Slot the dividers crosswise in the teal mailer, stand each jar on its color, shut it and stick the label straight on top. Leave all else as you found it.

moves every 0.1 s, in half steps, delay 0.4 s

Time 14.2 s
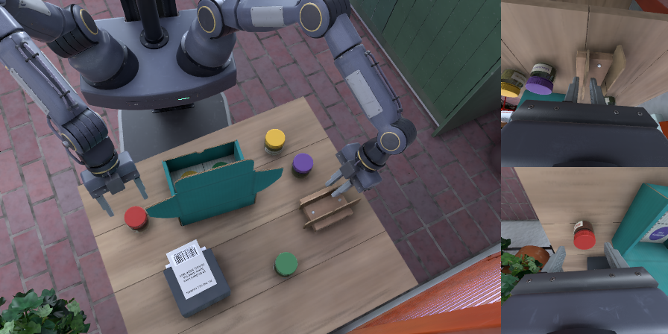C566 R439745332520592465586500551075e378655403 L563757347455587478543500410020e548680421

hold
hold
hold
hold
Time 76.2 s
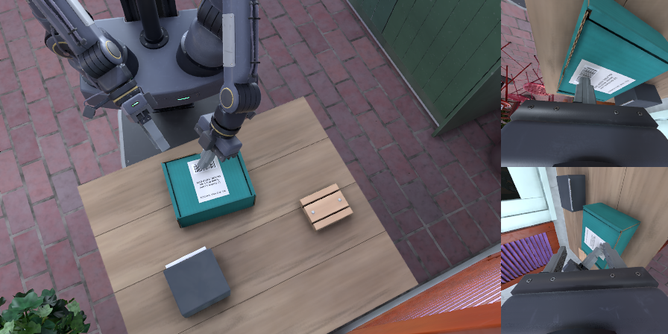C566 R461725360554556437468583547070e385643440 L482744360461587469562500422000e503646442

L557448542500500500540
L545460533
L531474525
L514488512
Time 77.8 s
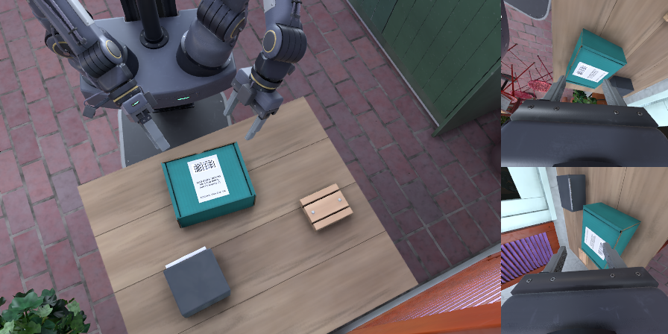C566 R461724360554556437468583547070e385642440 L502722374461586468563500422071e519647467

done
